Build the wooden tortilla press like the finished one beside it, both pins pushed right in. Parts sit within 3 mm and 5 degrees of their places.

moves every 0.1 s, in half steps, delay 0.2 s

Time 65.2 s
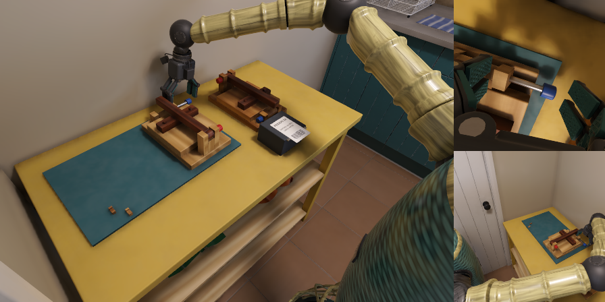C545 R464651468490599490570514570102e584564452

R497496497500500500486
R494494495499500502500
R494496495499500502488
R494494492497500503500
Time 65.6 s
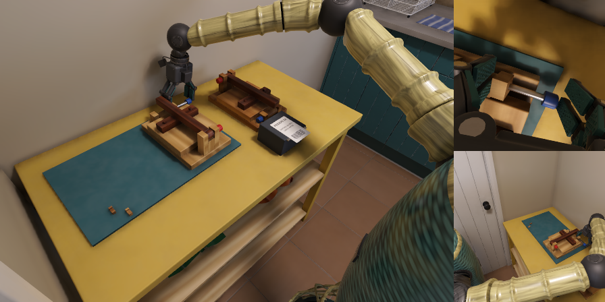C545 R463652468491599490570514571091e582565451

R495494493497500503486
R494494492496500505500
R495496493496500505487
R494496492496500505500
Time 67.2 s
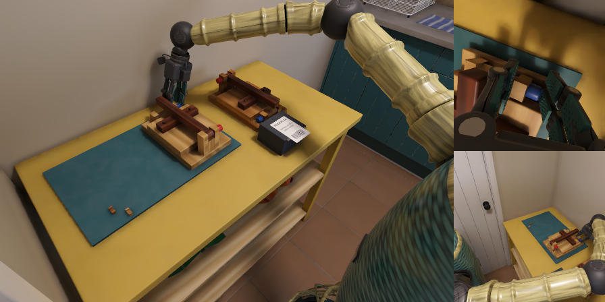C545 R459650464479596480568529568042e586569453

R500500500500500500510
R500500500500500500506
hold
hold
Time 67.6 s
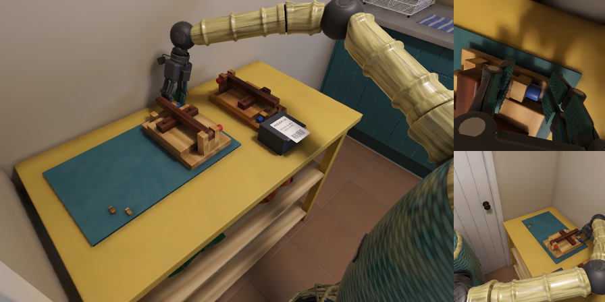C545 R459650464480596480568529568052e586569453

R500494497
R501482498
R503460500
R508432507
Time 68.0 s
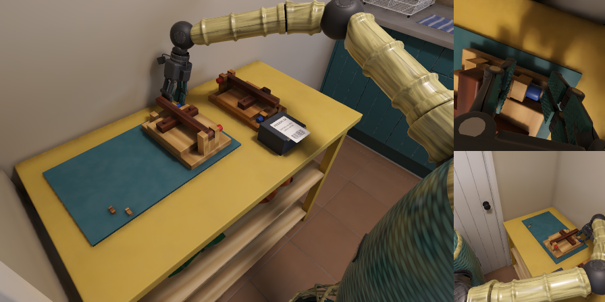C545 R459650464480596480568529568048e586568453

R512414508505500494532
R519408506514500483500
R517412502522500477500
R514424499524500476500
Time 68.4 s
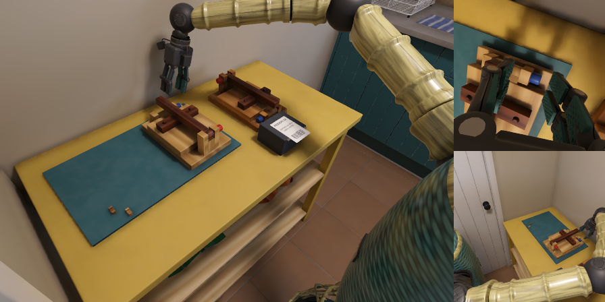C545 R461635466482597482568525569062e588562452

R514442499520500480500
R510462501515500486500
R506478502508500491500
R502490501504500495500
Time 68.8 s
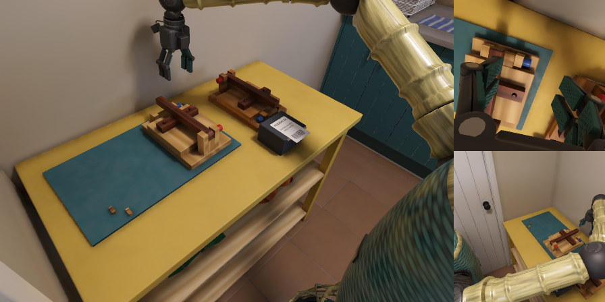C545 R465620466497600497571504571080e584549446

R500498500
hold
hold
hold
hold
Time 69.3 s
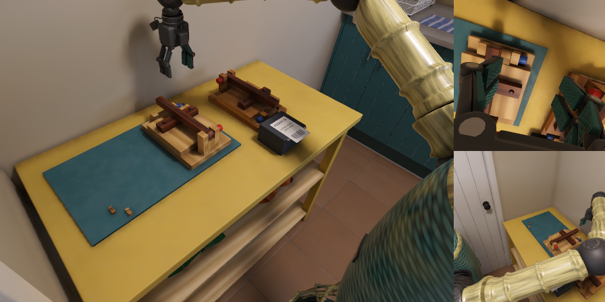C545 R465618466500600500571500571080e582546444

hold
R500502497
hold
R500500500
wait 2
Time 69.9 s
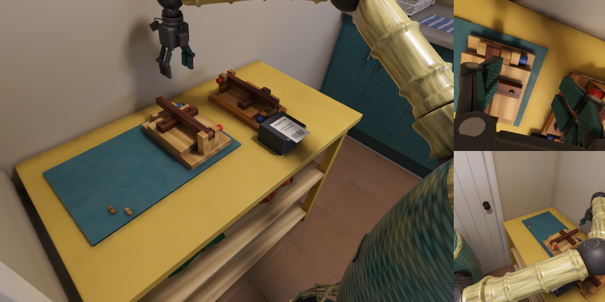C545 R465618466500600500571500571080e582546444

hold
hold
hold
hold
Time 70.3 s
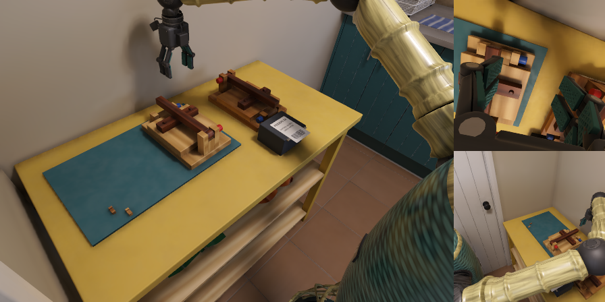C545 R465618466500600500571500571080e582546444

hold
hold
hold
hold
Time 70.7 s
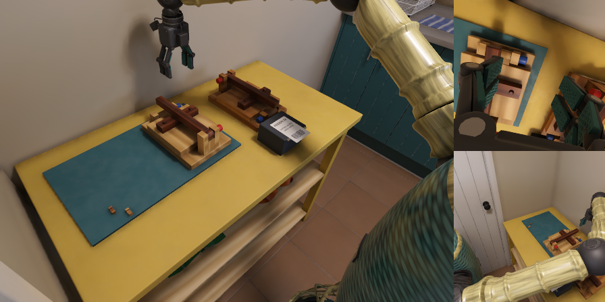C545 R465618466500600500571500571080e582546444

done
